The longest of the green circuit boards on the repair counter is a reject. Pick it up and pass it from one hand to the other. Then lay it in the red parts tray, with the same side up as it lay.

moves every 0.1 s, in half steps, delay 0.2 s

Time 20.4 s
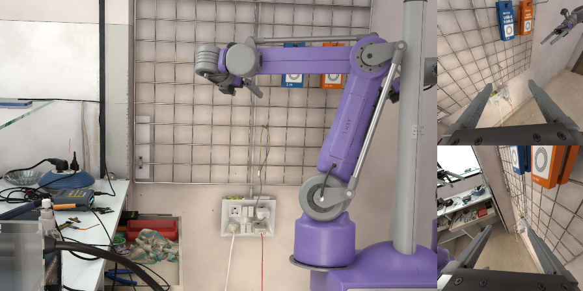C511 R619551705414549512529528591080e658507595 L524539659546541579587500450080e592508572

hold
L492506496501500508500
L482514492501502519500
L467524484498504535500
L451534477497506550500
L438542469495510563500
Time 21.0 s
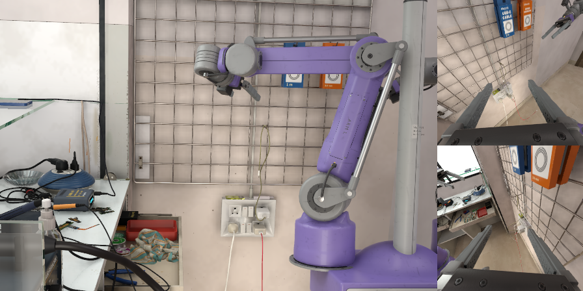C511 R619551705414549512529528591080e658507595 L520542657541547578585512448080e592508572

L425548464491516574500
L418550455486520578500
L415548452481524577500
L416544450477528577500
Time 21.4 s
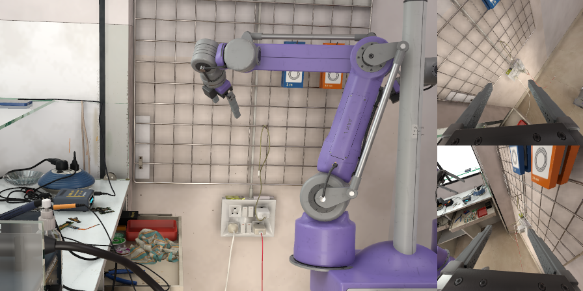C511 R619551705414549512529528591080e658507595 L504553649518568571562549438080e592508573

L416542450474532574500
L415540448468536571500
L414538444465538568497
L414536444462542565500
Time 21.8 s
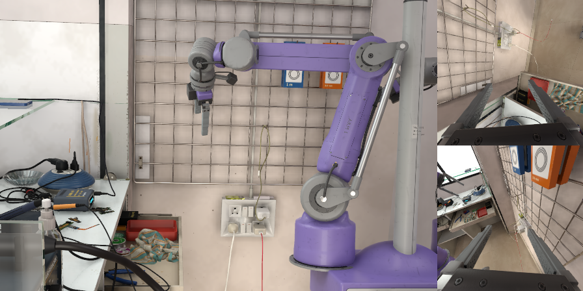C511 R619551705414549512529528591080e658507595 L486562638491583555513556418080e591508574

L415534442456544561492
L417532441452546556500
L417532441448550551492
L418532438446552543500
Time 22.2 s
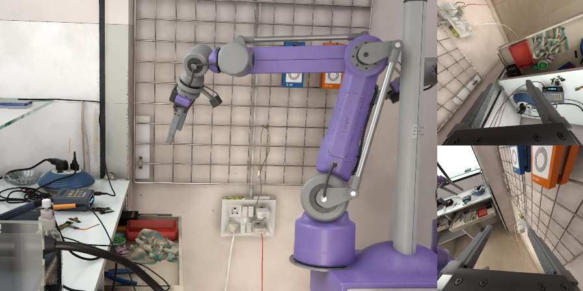C511 R619551705414549512529528591080e658507595 L467569625466587535463522410071e588507575

L420532438441552536492
L422532437436552530500
L424532438433554520493
L430534436431554508500
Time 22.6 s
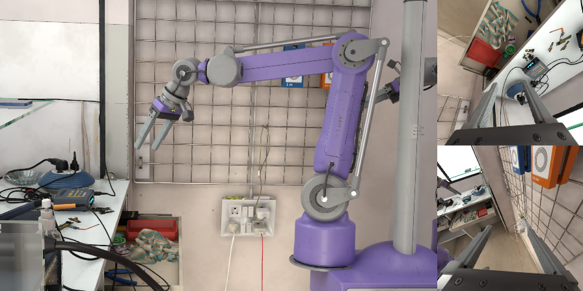C511 R619551705414549512529528591080e658507595 L451576613452586516434477429055e582506577

L434534437428554496492
L439534439426552484500
L446534441427550475496
L453534442432546465500
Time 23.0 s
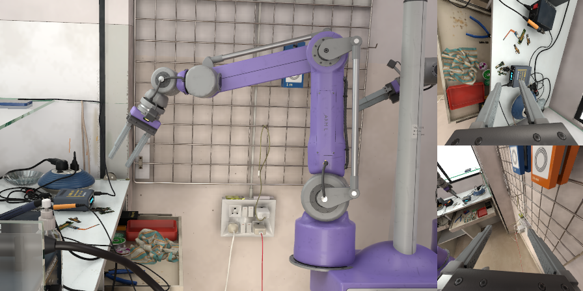C511 R619551705414549512529528591080e658507595 L435584597453587486413451490040e562506583

L458532443435538456500
L457540439443526455500
L450550433456514461500
L453558434474502475500
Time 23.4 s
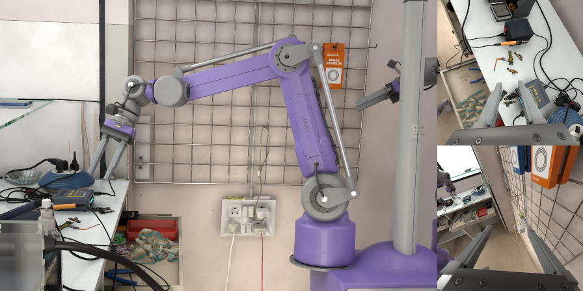C511 R619551705414549512529528591080e658507595 L425592584471585456407486533036e540513588

L460562444490494491500
L474554458
L485542471501496502500
L493526486501496502500
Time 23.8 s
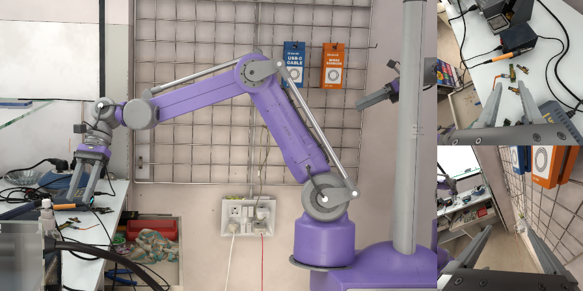C511 R619551705414549512529528591080e658507595 L416605572481582446406501533036e524521589

L498512494
hold
L500498500
L500498500500500500495
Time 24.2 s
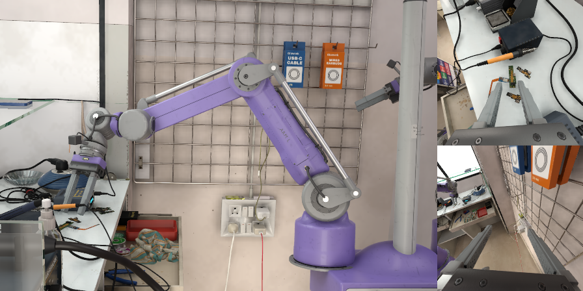C511 R619551705414549512529528591080e658507595 L415608570482582446405500532036e522523588

L497502499
L497506497
L495508498500502500500
L495508498
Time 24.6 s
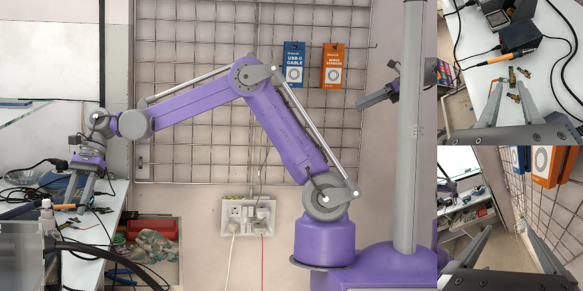C511 R619551705414549512529528591080e658507595 L414609569482582446405500532031e521523588

L497508497500502500500
L496508495
L494508496500502500500
L495508498
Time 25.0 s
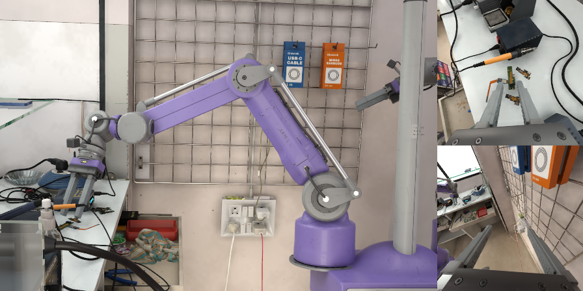C511 R619551705414549512529528591080e658507595 L414610568481582446406500533031e520524588

L497508497
L497508497
L497508499500502500500
L497510499
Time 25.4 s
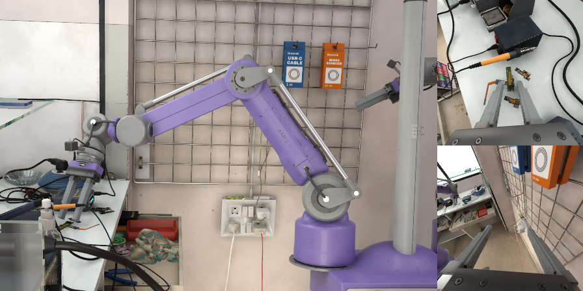C511 R619551705414549512529528591080e658507595 L413612568481582446406500534031e519524588

L499510498
L500510500
L500508500
L500500500
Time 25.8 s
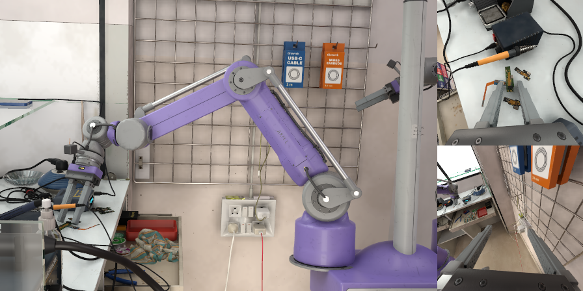C511 R619551705414549512529528591080e658507595 L412614567480582446406500535031e519525588

hold
hold
hold
hold
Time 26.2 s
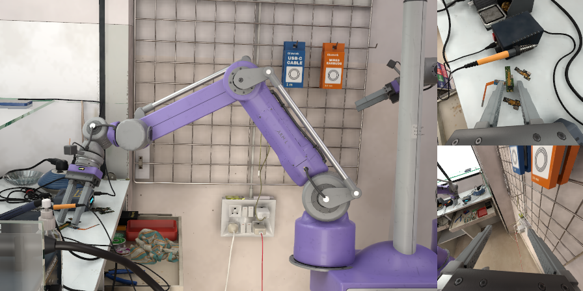C511 R619551705414549512529528591080e658507595 L412614567480582446406500535031e519525588

hold
L500502500
L500504500499500498480
hold
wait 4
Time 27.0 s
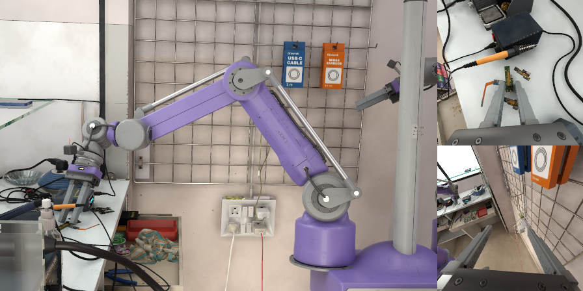C511 R619551705414549512529528591080e658507595 L412614568480582446406500535018e518525588

hold
hold
R485504493502496493500 L501496504
R464510483505492485500 L503486509
R444516474510486479500 L505474515502502499500
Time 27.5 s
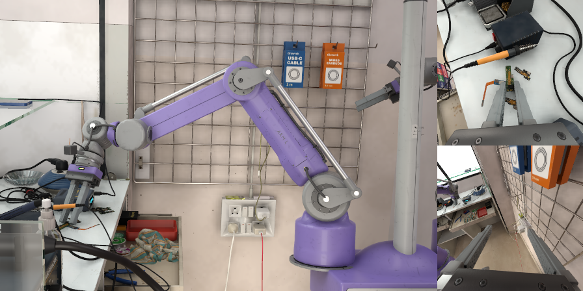C511 R618551705414550512529528592080e658507595 L412614568480582446406500535018e519525588

R426520465514478476500 L508464523500504500500
R408524459518472474500 L512456527500506500500
R396526453519466476500 L515454531
R389526451520464480500 L517456534503504503500
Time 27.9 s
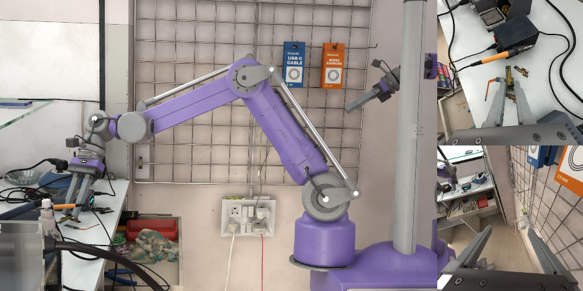C511 R604555698422562506520516597080e657506591 L414608572480582447407501537018e523522589

R387524452522464485500 L517458536507500508500
R389524451520464491500 L516462539524486525500
R389524451519464493500 L515466541541472543500
R394522454518466496500 L517470541556458550500
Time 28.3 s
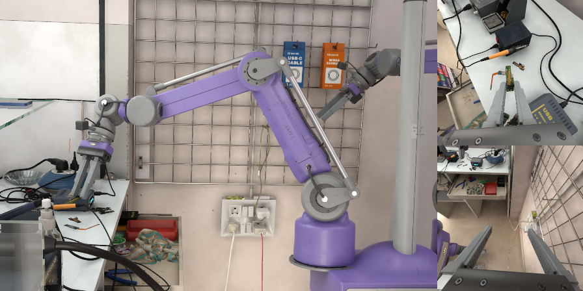C511 R580561687431573497493498600080e656506592 L418598579475583451407494536018e532517589

R397520457516468498491 L517474541567448548500
R395522457515470499500 L520478542573440542500
R391524457515470501482 L523480545576438532500
R385524454516468503500 L525482546575436519500
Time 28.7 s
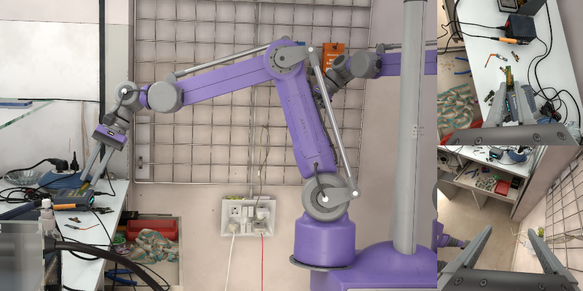C511 R556566677436576489468486594076e651508598 L421592589456587477412454491018e548509585

R385524453514468503492 L529484545576434509500
R385524453513470506500 L534490545576434498500
R384524455514472508491 L536494546574436488500
R385526454514474508500 L541500547574436475500
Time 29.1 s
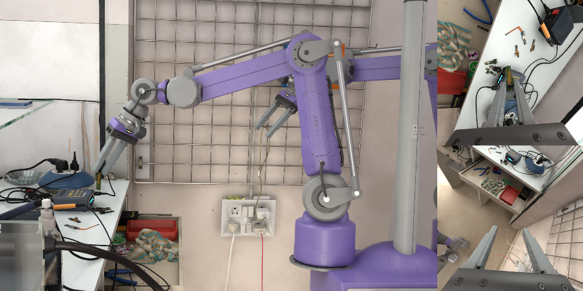C511 R531572667438577483447476581054e640512605 L427588599450586504439467428018e558507583

R387526454514474508492 L542504546573436467500
R393526458512476509500 L542506544570436458500
R400526460512478509495 L544510546566440448500
R410526463512480509500 L544512544562442443500
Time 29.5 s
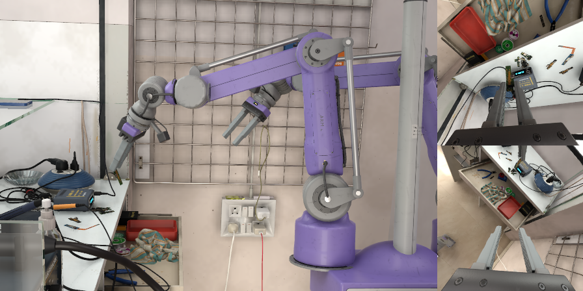C511 R505577657438575478434464566037e626519610 L436588609459586529483524405018e561506582

R416526467510484509500 L543514542558444438500
R423526469506486506500 L545516541554448431500
R430526470504488505500 L545516541549452429500
R430530472501490504500 L546522545537466438500
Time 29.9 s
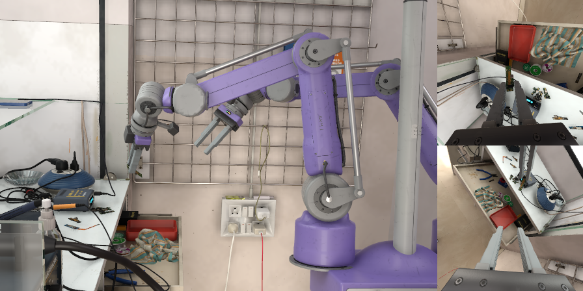C511 R486583649437573475428456553032e613527612 L446590619478580555541559430018e556507582

R435532473501492502500 L549526546525480452500
R449530478501494502500 L542526540513494472500
R467524484 L531520531505504490500
R485512493 L517510517499506498500
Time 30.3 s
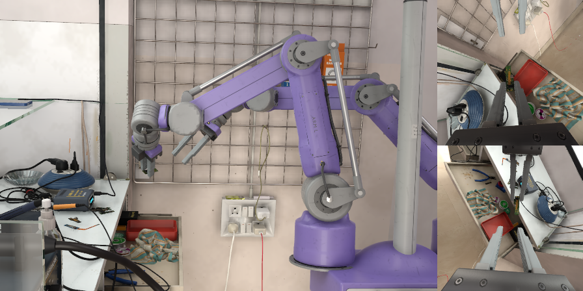C511 R471590642438573471425454547032e602538613 L456595628495570571577548458018e550508582

L506504504
hold
hold
R492508496500500500496
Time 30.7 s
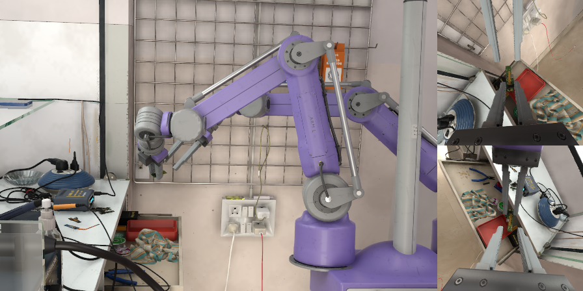C511 R468592641437572471425453546032e600539613 L459597631499570571577546456018e550508583

R485516493499498498500
R481520490
R481520490
R486514492
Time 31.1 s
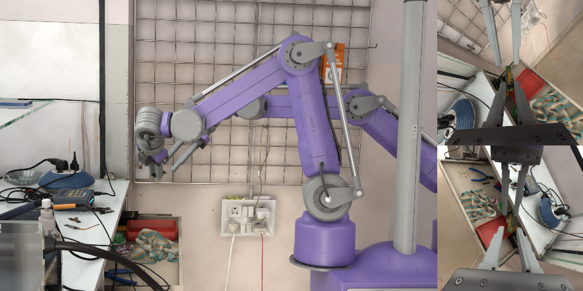C511 R465595640438573470424454546028e598542613 L459597631499570571577546456018e550508583

R492508496
R496504499
hold
hold
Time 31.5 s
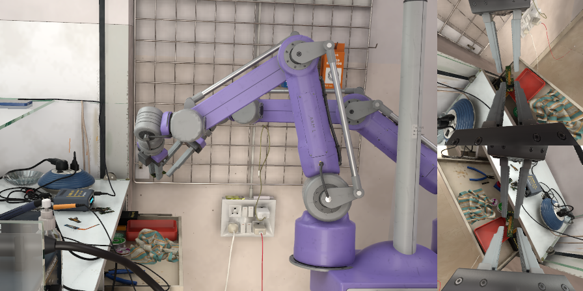C511 R463597639438573470424454546028e596545613 L459597631499570571577546456018e550508583

R502500499500500500481
hold
R500500500
hold
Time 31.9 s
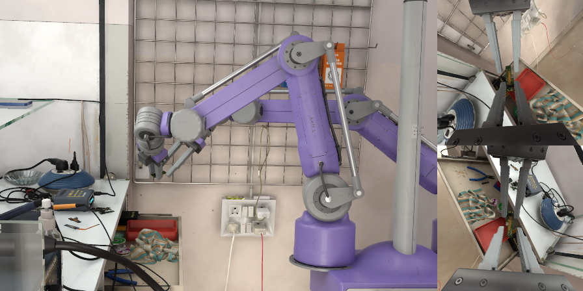C511 R463597639438573470424454546015e596544613 L459597631499570571577546456018e550508583

R500500500500500500495
R500500500
R500500500500500500495
hold
hold
L500500500500500500515
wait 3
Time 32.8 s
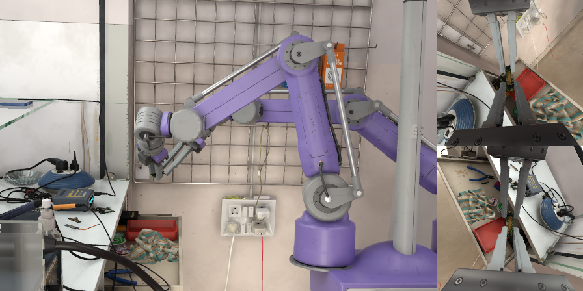C511 R463597639438573470424454546012e596545613 L459597631499570571577546456026e550508583

R500510500497502499500 L501496496500500500504
R500524500497506497500 L500488487
R499540503491518493500 L500478477500500500510
R501552502484536485500 L501466468
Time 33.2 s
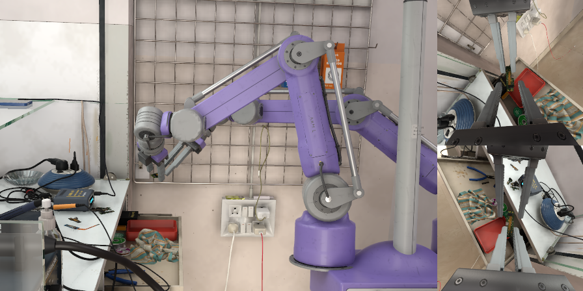C511 R463599639438573470424455547012e596545613 L459597631499570571577546456037e551508582

R501566504477554477500 L501460461500500500504
R499582504471566472500 L502460459
R498590505469574473500 L500466464
R494590502467576474500 L499474473
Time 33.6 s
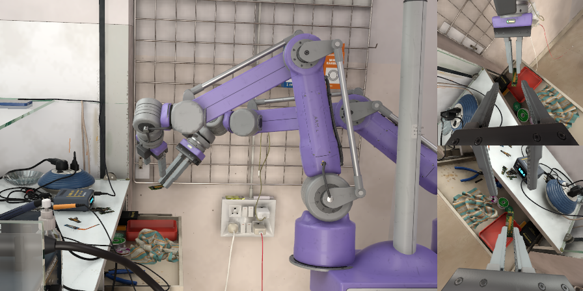C511 R463612639440577479439473574012e594546612 L459589623499570571577546456051e555507581

R492588501473562480500 L500484483
R487584500485538488500
R485572499494518496500
R487554498497506499500
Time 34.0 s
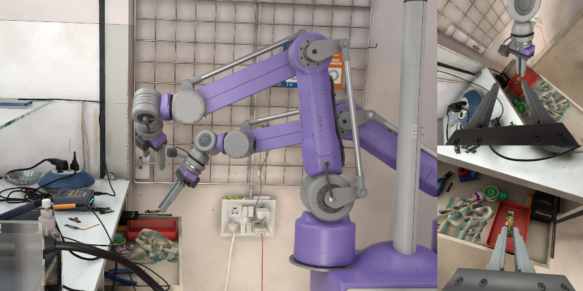C511 R462632640446583490480499598012e588554611 L459584618499570571577546456051e556507580

R492532496
R497512499
hold
R500500500
